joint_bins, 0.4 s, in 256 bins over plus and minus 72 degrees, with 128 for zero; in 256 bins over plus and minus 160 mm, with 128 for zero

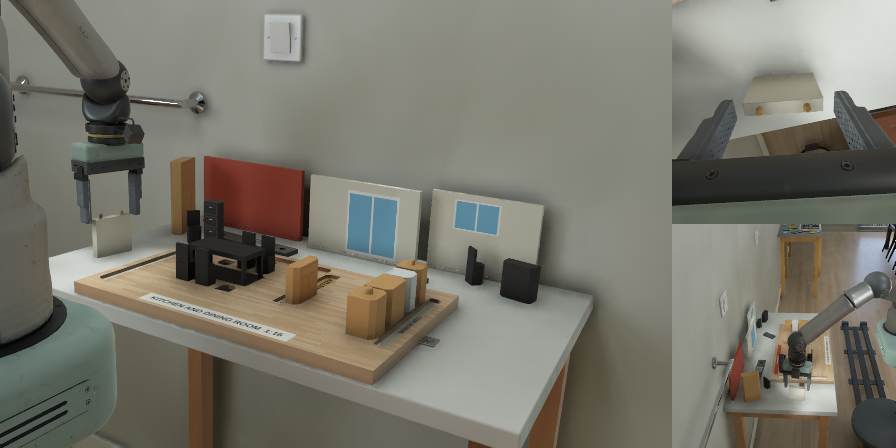R joints -54 56 -29 78 30 54 118, 537 376 77, 0 0 -100, -99 16 0, 84. Torso joints 528. Base. Camera -236 -490 360, 85 46 -25, 49 -87 5

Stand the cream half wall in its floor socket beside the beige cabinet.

129 130 129 128 129 126 128 194 128 128 128 128
